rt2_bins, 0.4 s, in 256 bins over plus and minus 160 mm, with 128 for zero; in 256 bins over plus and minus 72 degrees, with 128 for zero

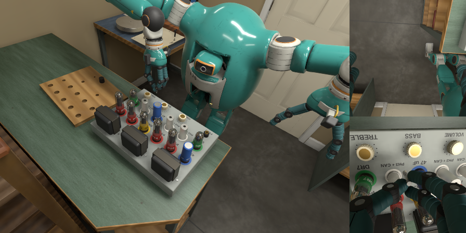R 360 -85 165, 11 19 -98, -4 98 19, 0, tips 0 -8 145, 12 8 147, -12 3 146. L 342 401 273, 0 0 -100, 0 -100 0, 126, tips 0 75 145, 12 -74 147, -12 -74 147. Base. Camera 824 298 650, -59 -35 -73, -61 79 11

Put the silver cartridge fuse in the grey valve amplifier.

0 124 201 135 128 128 127 255 128 128 128 128 128 128 128 128 128 128 128 128 128 128 128 0 128 128 128 128 128 128 128 128 128 128 128 128
